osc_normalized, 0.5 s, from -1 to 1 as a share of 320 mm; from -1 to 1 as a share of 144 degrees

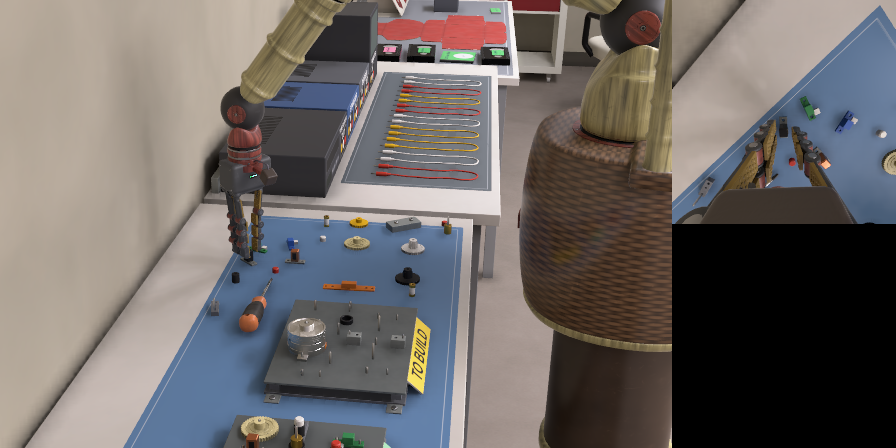R 720 96 42, 0 0 -100, -49 -87 0, 25. Base. Camera -23 1661 847, 31 -86 -41, -94 -34 0

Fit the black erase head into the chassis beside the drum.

[0.000, 0.001, -0.030, 0.000, 0.000, 0.000, 0.63, 0.000, 0.000, 0.000]
